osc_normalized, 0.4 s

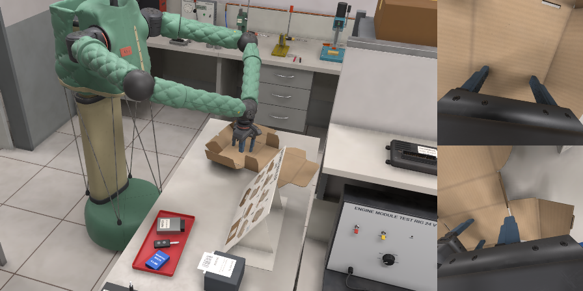R 840 -48 100, -1 0 -100, 1 -100 -1, 0. L 773 91 16, 0 -17 -99, -100 -2 0, 88. Base. Camera 1570 -1507 1180, -42 72 -55, 85 53 4

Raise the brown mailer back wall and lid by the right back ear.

[0.513, -0.003, -0.013, 0.000, 0.000, 0.000, 1.00, 0.000, 0.000, 0.000, 0.000, 0.000, 0.000, -0.60, 0.000, 0.000, 0.000]
